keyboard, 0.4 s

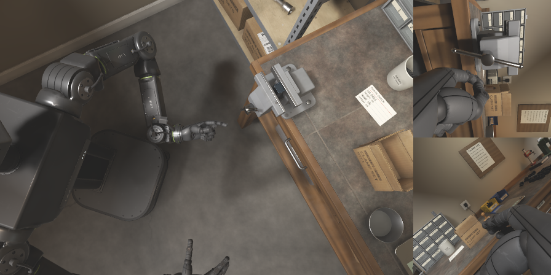R 5 753 -156, 42 8 90, 90 -10 -41, 81, tips 13 -10 103, 18 89 104, 3 90 105, -11 90 102, -24 88 86. L 27 893 165, 69 -52 -50, -71 -36 -61, 0, tips 28 -66 80, 24 -92 102, 4 -33 54, -8 -32 50, -19 -32 46. Camera 936, 0 98 18, 100 0 0

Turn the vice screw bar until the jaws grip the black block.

L> d9 f28 s7 k2 q15 j4
